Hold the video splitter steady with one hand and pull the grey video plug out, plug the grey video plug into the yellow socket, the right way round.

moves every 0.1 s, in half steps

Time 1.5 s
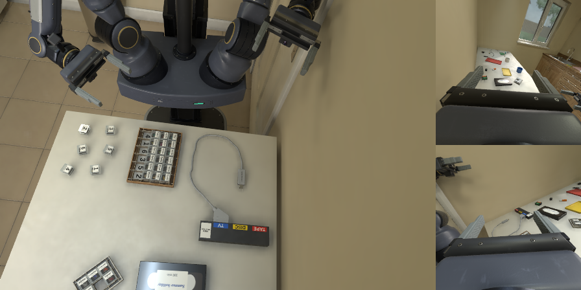C562 R446667375585507447447513416110e413595443 L544625368460507408409485538110e558621499

hold
R500494500e500494500 L500494500
R500480500e500480500 L500480500e500480500
R500462500e502464500 L500464500e500464500
R500452500e504456503 L500452500e498454500
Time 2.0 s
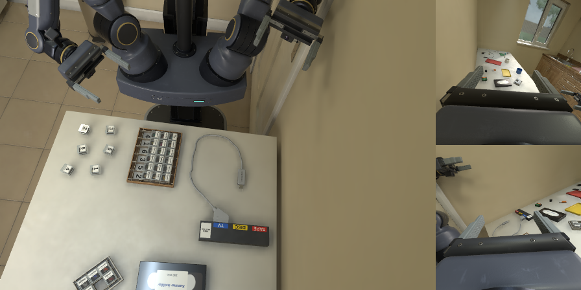C562 R446661375585507447447513416110e413592443 L544620368460507408409485538110e557618499

R500452500e503454505 L500450500e498454500
R500458500e496456497 L500458500e502456500
R500474500e493468493 L500474500e504468501
hold
hold
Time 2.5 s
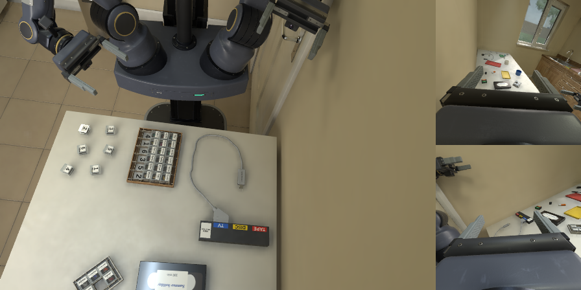C562 R446654375585507447447513416110e413583442 L544612368460507408409485538110e558608499

hold
hold
hold
B502498504
B508490517
B518479535
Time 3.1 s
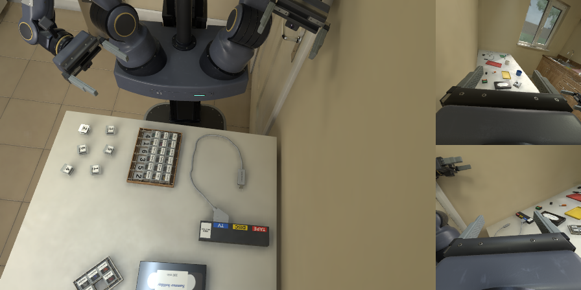C562 R447654374586507449448513415110e412583440 L545612368462507408408485537110e555609499

B526469550
B528466555
B527468554
B520477541
B512487524
